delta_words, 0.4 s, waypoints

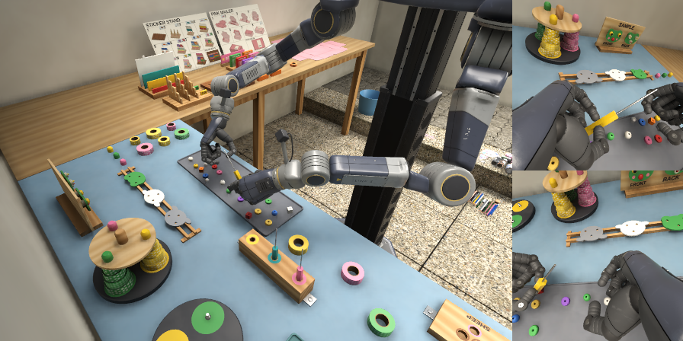R -94 546 736, 47 74 -48, -87 27 -42, 13, tips 18 27 106, 17 67 108, 6 43 74, -10 40 66, -21 39 60. L -45 552 652, -43 56 71, 81 -10 57, 2, tips 18 -34 106, 18 -57 108, 6 -45 64, -10 -42 58, -22 -41 52. Base. Camera 1444, 0 62 79, 100 0 0

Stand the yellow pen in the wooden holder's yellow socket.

R right 47 down 8 near 56 tipnear 6 cw 15 tipright 6 close 1t500500501i500499500m500500500r500500499l500500500 L right 0 tipaway 0 close 1t500498499i501503498m500500500r500501500l500500500 B500500500
